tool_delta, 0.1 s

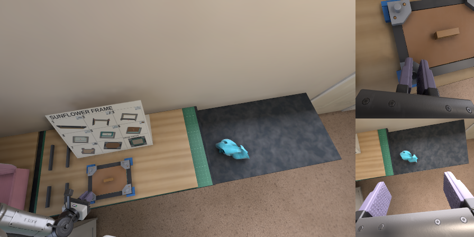R 416 260 -10, -3 85 53, 98 -8 18, 94. L -433 866 -60, 12 79 60, 98 0 -19, 12. Base. Head 10 68. Camera 934, 0 93 37, 100 0 0

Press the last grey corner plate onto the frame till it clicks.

R500500500 L498500502499500501494 B500500500 E499500
